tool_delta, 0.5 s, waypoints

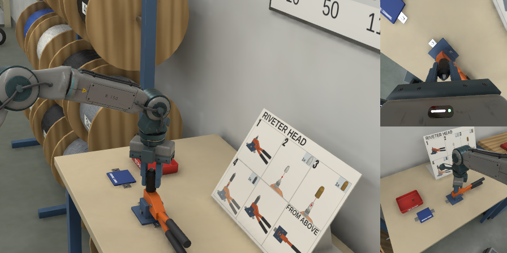R -63 749 1333, 0 100 0, 97 0 -24, 26. Camera 1703, 2 40 92, 100 -6 0

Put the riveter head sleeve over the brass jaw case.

R500500500500500499516
